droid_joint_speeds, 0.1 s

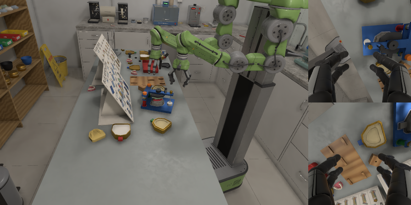R joints 14 -11 69 57 116 153 56, 491 -301 137, 0 0 -100, 69 72 0, 91, tips 18 -54 147, 18 53 147, -18 53 147, -18 -53 147. L joints -30 -13 84 43 117 151 -73, 450 -16 173, -1 0 -100, 77 -64 0, 59, tips 18 40 147, 18 -35 147, -18 -35 147, -18 35 147. Torso joints 783. Base. Camera 1002 921 710, -33 -77 -54, -93 36 5

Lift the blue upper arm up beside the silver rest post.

[-0.09, 0.12, 0.03, -0.21, -0.02, -0.02, 0.19, 0.28, 0.000, 0.000, 0.000, 0.000, 0.000, 0.000, 0.000, 0.000, 0.000, 0.000, 0.000, 0.000, 0.02, 0.32, -0.14, -0.16, -0.03, 0.05, 0.68, 0.63, 0.000, -0.041, -0.010, 0.000, 0.118, -0.020, 0.000, 0.118, -0.020, 0.000, -0.118, -0.020, -0.013, 0.000, 0.000, 0.00]
